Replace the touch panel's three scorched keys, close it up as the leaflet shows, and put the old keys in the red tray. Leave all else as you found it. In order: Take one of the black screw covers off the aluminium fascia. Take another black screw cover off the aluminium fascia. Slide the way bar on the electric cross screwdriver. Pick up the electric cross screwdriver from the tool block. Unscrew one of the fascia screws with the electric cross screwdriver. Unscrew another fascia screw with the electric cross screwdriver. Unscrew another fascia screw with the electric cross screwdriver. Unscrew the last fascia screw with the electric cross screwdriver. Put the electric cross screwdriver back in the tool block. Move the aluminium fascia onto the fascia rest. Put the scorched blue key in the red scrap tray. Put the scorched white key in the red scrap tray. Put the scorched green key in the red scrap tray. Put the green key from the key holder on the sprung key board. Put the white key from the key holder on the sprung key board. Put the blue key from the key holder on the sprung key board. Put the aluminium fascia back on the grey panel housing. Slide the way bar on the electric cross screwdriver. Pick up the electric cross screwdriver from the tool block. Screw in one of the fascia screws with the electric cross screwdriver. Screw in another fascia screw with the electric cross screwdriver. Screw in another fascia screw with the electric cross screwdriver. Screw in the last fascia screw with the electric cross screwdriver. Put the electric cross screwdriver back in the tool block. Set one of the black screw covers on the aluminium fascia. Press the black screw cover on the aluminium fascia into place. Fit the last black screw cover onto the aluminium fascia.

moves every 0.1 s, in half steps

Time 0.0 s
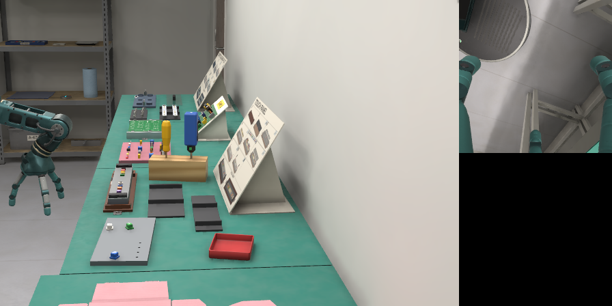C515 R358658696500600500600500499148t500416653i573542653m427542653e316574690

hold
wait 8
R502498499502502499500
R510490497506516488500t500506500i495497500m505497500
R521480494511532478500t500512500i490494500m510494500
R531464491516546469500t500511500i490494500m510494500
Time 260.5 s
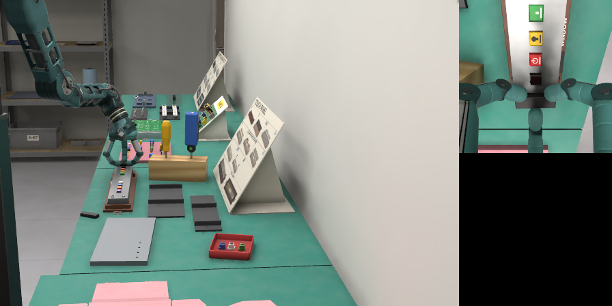C515 R412646756500600500408500540025t500480637i518511637m483510635e372571704

R501506507
R501508507t500505496i492497495
R501508504i492497495
R501504504i492497495
R501504504i492497496
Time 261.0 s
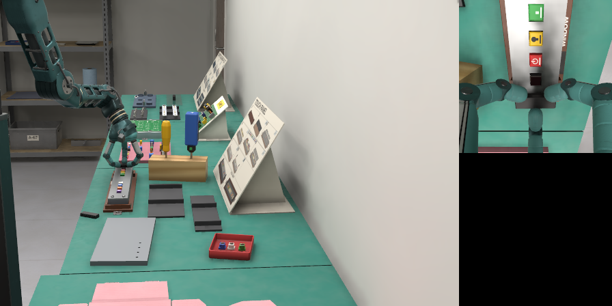C515 R412647756500600500408500540025t500480636i518511636m482510635e372571705

Ri492497496
Ri492498496
Rt500504498i494498497m505497498
Rt500501499i498499499m502499499
Rt500499500i501500500m499500500
Rt500498500i501501500
Rt500497500i502501500m498501500
Rt500497500i503502500m497502500
Rt500494501i505503501m495503501
Rt500494501i505503501
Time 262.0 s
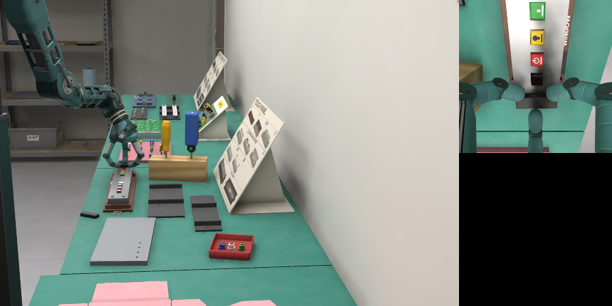C515 R412648757500600500409500540032t500476636i521512636m479512635e373571705

Rt500494501i505503501
Rt500498500
Rt500501500
Ri499500500
Ri498499500
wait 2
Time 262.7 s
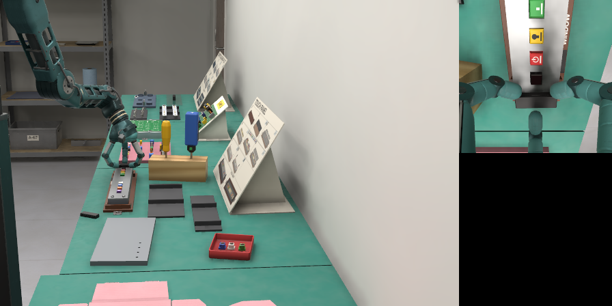C515 R412648757500600500409500540039t500472637i525514637m477513636e373570705

R500480500
R500462497
R498454481
R496460457
R492468422
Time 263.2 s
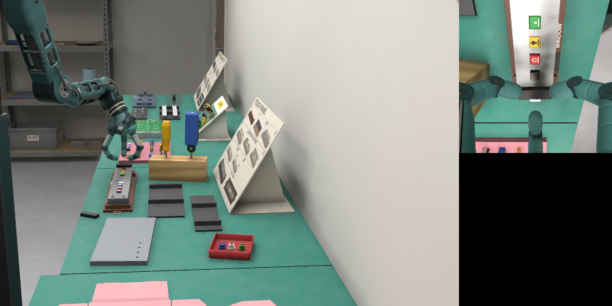C515 R411640753500600500409500541038t500472637i524514637m477513636e371573699

R489474393
R489482376
R488486369500502500500
R487492368500512500500
R487496368500524500500
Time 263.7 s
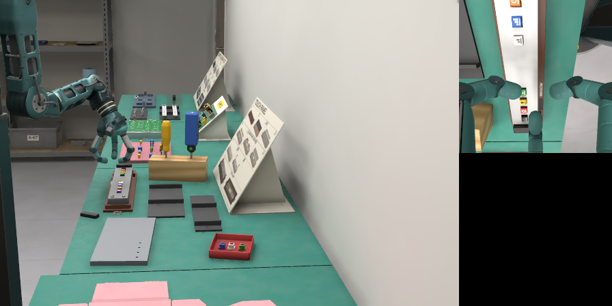C515 R408635723500600501410500543038t500472637i524514637m477513636e360578672

R488502372498544501500
R488504379498562501500
R488504392497572500500
R491506402497576500500
R493508414497576500500
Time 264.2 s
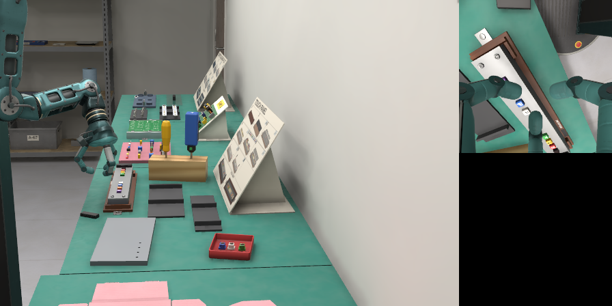C515 R405635693500600501444499583038t500472637i524514637m477513636e348576661

R492510419497576500500
R494512425497576500500
R495514430498576501500
R496518434498576501500
R496522440497572500500
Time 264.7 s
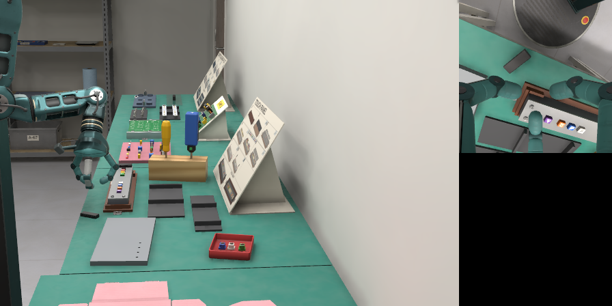C515 R403639674500600501508499600038t500472637i524514637m477513636e344576666

R495524453497558500500
R498526468497540500500
R498518484498522501500
hold
R500500500
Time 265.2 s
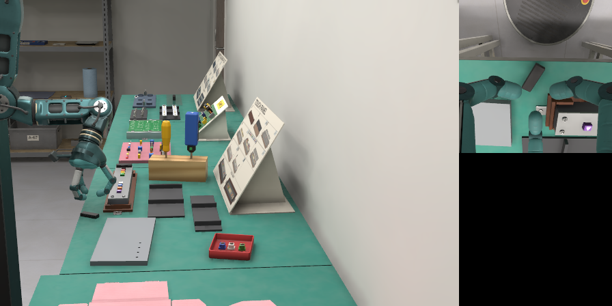C515 R402643666500600500539500592038t500472637i524514637m477513636e345577670

hold
R500502500
R500518500
R502536499
R503548500
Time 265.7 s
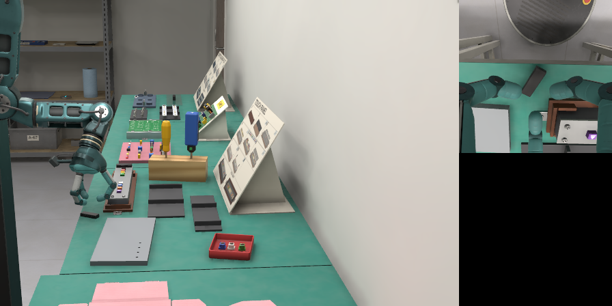C515 R402648666500600500539500592038t500472637i524514637m477513636e346577670

R503548500
R502538499
R502526499
R500518500
R500516500500500497500
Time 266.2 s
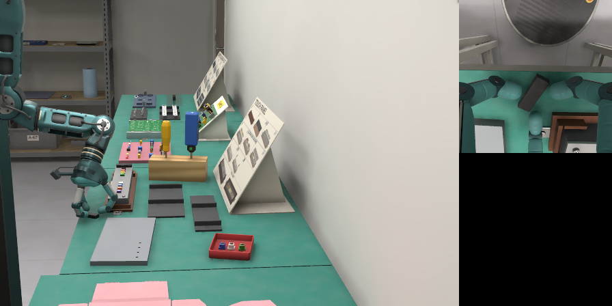C515 R403657666500600500539500592038t500472637i524514637m477513636e349577670

hold
R500504500
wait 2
Rt500503500i497498500m502499501
Rt500508500i493496500m507496501
Rt500506500i495497500m505497500
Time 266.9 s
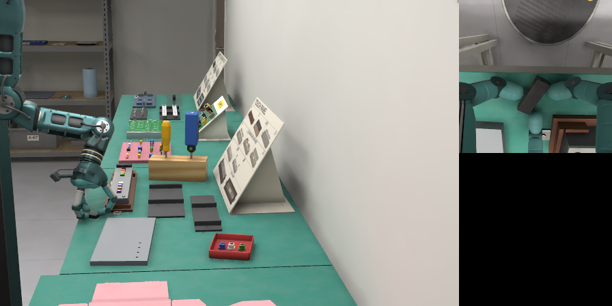C515 R403657666501600500539500592033t500476637i521512637m479512637e348577670

Rt500502498i497498498m503498498
Rt500502497i495497496m504497496
Rt500504497i494497496m506497496
hold
Rt500505498i495497498m505497498
